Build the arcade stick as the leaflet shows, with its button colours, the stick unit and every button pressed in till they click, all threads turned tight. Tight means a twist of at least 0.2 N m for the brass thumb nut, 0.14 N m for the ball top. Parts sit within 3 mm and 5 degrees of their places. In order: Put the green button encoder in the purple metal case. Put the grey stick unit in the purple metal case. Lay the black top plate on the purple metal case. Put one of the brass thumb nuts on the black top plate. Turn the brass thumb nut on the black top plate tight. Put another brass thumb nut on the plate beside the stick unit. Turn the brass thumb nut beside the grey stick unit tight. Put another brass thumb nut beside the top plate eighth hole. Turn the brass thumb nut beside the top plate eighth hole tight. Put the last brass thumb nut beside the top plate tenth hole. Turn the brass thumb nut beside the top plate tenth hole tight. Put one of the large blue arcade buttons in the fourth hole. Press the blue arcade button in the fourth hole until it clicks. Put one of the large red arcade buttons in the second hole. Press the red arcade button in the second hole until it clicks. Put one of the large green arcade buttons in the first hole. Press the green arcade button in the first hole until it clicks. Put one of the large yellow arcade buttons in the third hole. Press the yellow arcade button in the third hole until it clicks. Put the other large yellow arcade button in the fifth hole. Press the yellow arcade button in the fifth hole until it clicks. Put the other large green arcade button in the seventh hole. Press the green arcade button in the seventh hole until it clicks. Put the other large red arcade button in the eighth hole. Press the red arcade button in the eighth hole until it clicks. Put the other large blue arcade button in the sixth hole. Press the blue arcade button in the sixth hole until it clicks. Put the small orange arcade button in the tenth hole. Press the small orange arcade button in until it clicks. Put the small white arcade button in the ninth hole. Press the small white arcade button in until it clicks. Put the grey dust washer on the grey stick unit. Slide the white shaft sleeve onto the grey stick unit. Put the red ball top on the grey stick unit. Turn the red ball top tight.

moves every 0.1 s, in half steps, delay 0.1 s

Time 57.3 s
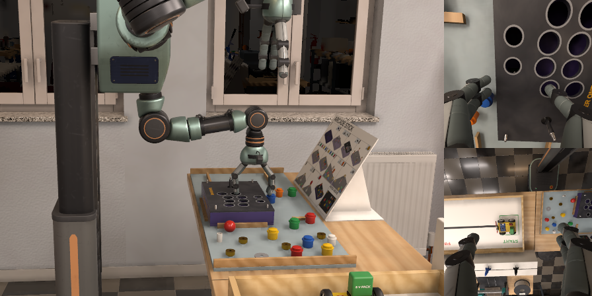C513 R528527550500600500488500599126t500425646i512574647m488574647e470497504 L528642710500600498401500487090t500554645i512448647m488447647e449589701

L499486503
hold
hold
L511500508500486500500t500496500i500503500m500503500
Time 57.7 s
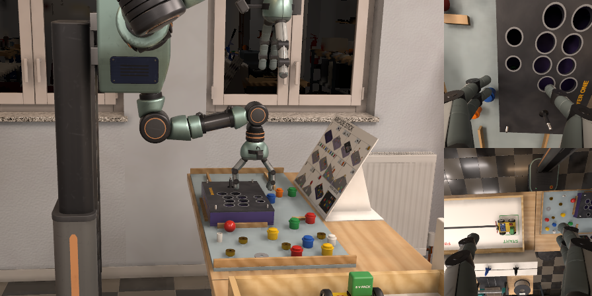C513 R528527550500600500488500599126t500425646i512574647m488574647e470497504 L528638710500600500401500487090t500554645i512448647m488447647e450589700

L525500516500468500500t500488500i500511500m500511500
L540498523500450500500
L550498529500438500500t500491500i500511500m500511500
L559498536500428500500t500495500i500512500m500512500
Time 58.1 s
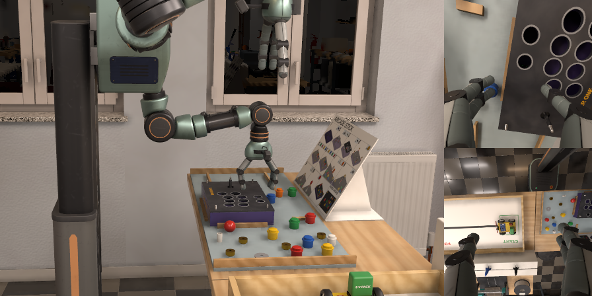C513 R527527550500600500488500599126t500425646i512574647m488574647e470497504 L533639712500600500405500468073t500545645i512455647m488455647e455589703

L563498540499420498500t500496500i500505500m500505500
L568500540501416497500t500496500i500505500m500505500
L567500538502418499500t500496500i500503500m500504500
L567502538500418500500t500495500
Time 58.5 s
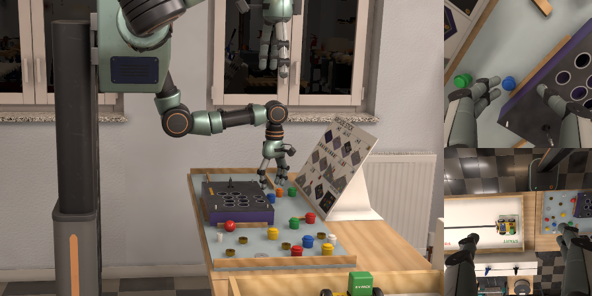C513 R528527550500600500488500599126t500425646i512574647m488574647e470497503 L546639720500600500435500424059t500540645i512464647m488464647e467585709

L562502539500420500500t500499500i500501500m500501500
L552502533501432497500t500491499i500508499m500507499
L540500523501448497500t500498500i500501500m500501500
L518500513499472498500t500492499i500507499m500506499
